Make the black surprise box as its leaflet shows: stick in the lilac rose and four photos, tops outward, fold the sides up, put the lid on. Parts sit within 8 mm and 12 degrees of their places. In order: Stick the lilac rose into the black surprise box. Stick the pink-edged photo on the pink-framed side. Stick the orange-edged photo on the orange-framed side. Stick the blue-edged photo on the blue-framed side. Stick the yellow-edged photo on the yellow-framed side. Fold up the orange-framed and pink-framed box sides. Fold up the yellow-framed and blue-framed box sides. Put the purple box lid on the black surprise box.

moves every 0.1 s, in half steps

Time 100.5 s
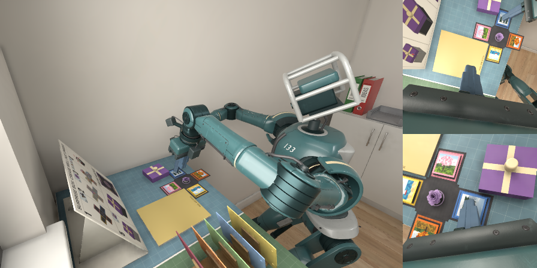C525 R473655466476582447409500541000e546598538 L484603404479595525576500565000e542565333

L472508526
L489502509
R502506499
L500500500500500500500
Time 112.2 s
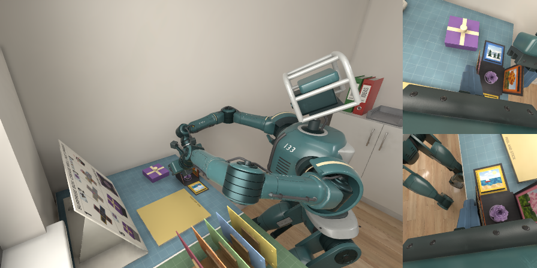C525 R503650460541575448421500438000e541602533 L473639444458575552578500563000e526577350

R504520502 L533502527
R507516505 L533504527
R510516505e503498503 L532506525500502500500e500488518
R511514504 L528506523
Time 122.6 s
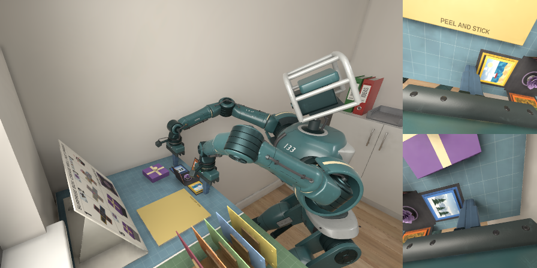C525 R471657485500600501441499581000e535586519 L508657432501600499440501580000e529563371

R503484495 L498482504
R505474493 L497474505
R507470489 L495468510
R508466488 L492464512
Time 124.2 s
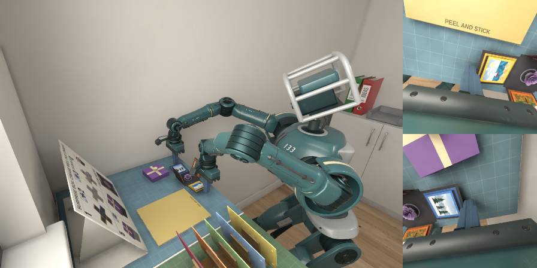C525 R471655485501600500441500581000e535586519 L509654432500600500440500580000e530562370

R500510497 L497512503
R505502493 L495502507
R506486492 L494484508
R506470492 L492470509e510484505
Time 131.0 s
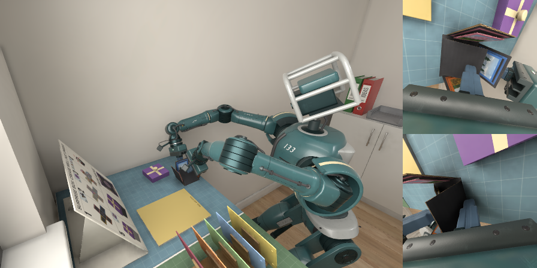C525 R483656469529587461448549571000e535596521 L488648460465581547451441565000e526570369

hold
hold
hold
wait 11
R500498500 L502498499
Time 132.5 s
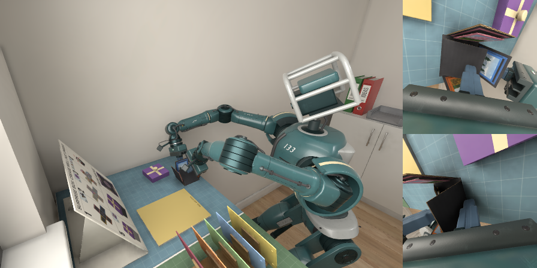C525 R483656469529587461448549571000e535596521 L488648460465581547451441565000e526570369

R497494500 L508490491e508484494
R496486501500498500500 L514480480
R497474503 L521476472
R497464503 L525478468
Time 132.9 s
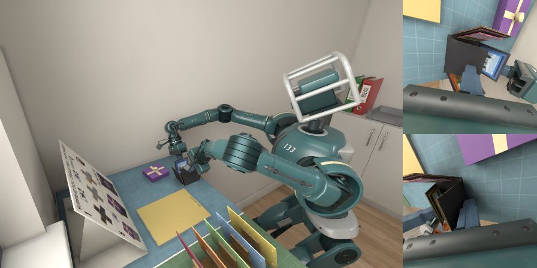C525 R482653470529587461448549570000e534594520 L491644456465581547451441565000e528567365

R495460507 L527484464
R495462510 L532492460
R494468508 L535500455
R495474504 L535500452
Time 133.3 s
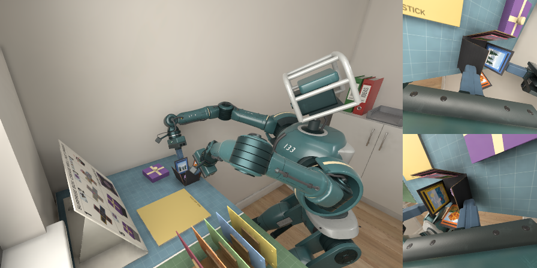C525 R481645471529587461448548570000e535591520 L497642448465581547451441564000e531563356

R500486500 L535500455
R503496497 L532500460
L519502476
L506502492500500500500
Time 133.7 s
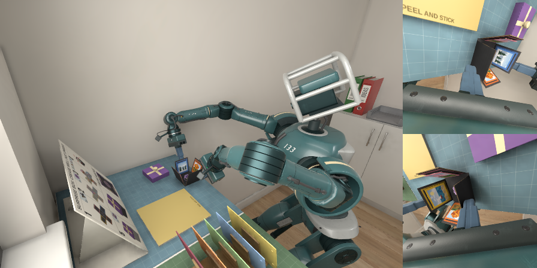C525 R481643471529587461448548570000e535590520 L503642439465581547451441564000e534562348

hold
hold
L500494500498506504540
L499486498496514511540
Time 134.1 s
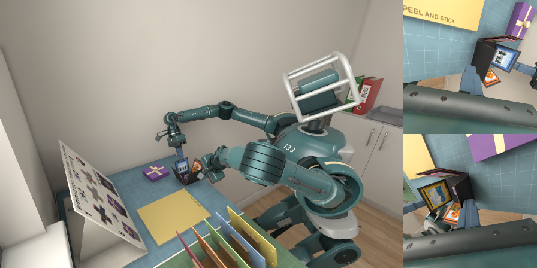C525 R481643471529587461448549570000e535590520 L503642439464581547453441565000e535562348

L497476497494526521540
L496474498491536529540
L494480500487542534540
L496486501487544537540
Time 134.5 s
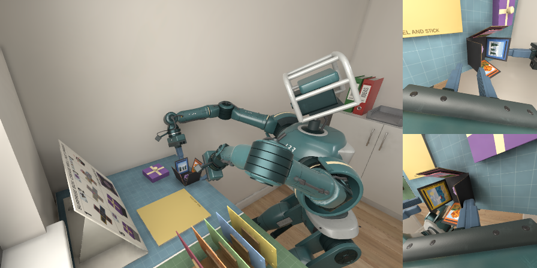C525 R481643471529587461448549570000e535590520 L502637439461577551482439578036e537560345

L494492502486546539540e506492498
L494496502484544540540e506492500
L494498502485542541540
L494500502485542541540
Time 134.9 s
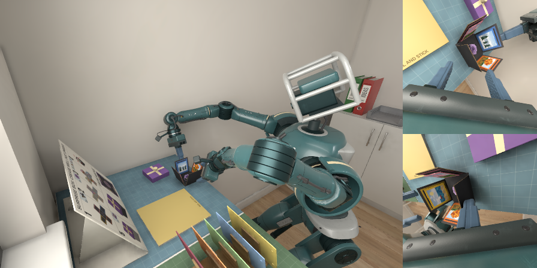C525 R481643471529587461448549570000e535590520 L501636440457571556526450583072e538560344

L493504504483540541538
L492512506483538541500e481538484
L492524509484536540500e471566478
L489534509486534539500e468580480
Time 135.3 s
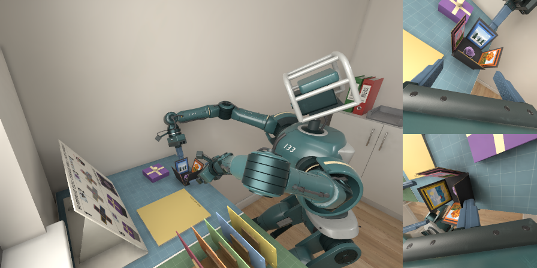C525 R481643471529587461448548570000e535590520 L500639441453564560561474575108e534567342

L491538511486530536500e471578485
L491538511488526532500e477574488
L492530506491518523500e485558492
L495518504495512515500e492536494
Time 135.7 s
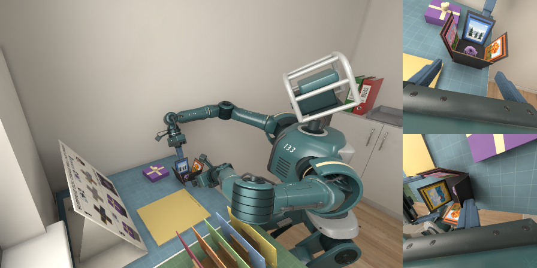C525 R481643471529587461448548570000e535590520 L498646443451560564578497563110e529582339

L500508503498506507500
L501504502500502503500
L500502500
L500500500
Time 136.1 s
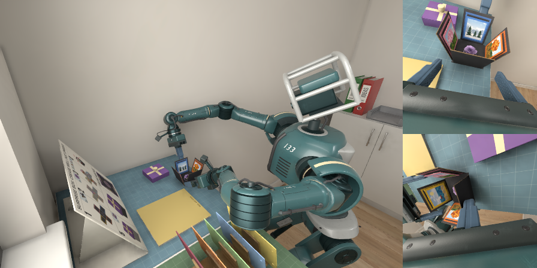C525 R481643471529587461448548570000e535590520 L498647443450558564579500561110e529584339

L498502501
L495510504e496518498
L491520508500502500500e493534501
L485522513e489530509
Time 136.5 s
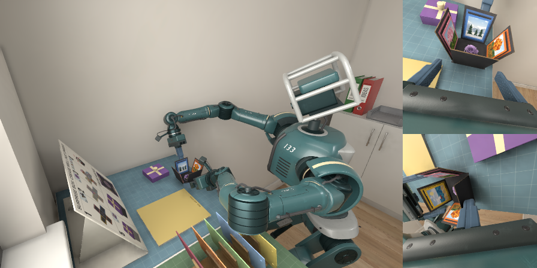C525 R481643471529587461448548570000e535590520 L497650444451559564580500560110e528588339

L483518520
L484514521
L486516520
L487512519
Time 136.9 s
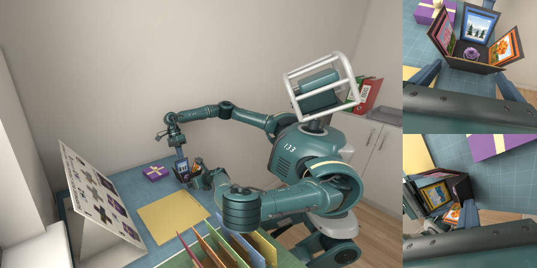C525 R481643471529587461448548570000e535590520 L493653448451559565580500560110e526592343

L489506515
L491502511
L495500507
L497500503
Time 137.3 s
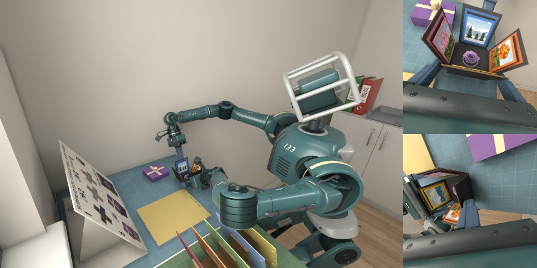C525 R481643471529587461448548570000e535590520 L491654451451558565580500560110e524592346

hold
hold
hold
L500500500500500500479
hold
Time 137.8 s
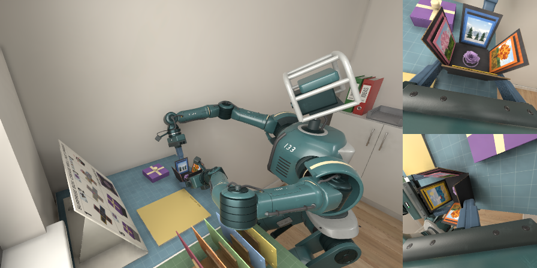C525 R481643471529587461448548570000e535590520 L491654451451558565580500560101e524593346

hold
hold
hold
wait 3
R502500496
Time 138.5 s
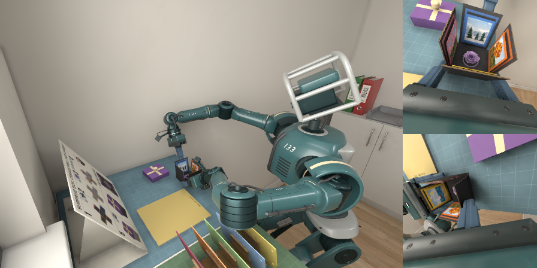C525 R481643471529587461448548570000e535590520 L491654451451558565580500560089e524593346

R506500492
R510500487
R514500483
R513500481
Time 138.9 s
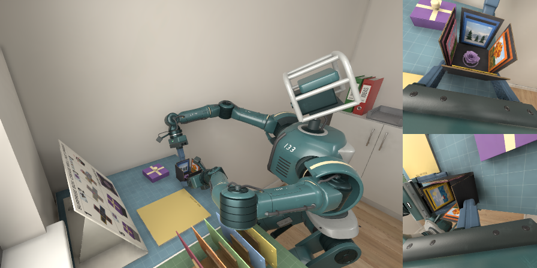C525 R483643468529587461448548570000e535590521 L491654451451558565580500560089e524593346

R511500485
R506500492
hold
hold
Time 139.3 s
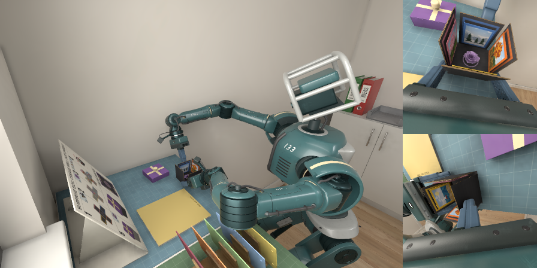C525 R484643467529587461448548570000e535589521 L491654451451558565580500560089e524593346

L500500500500500500490
L500500500500500500490
L500500500500500500490
L500500500500500500490
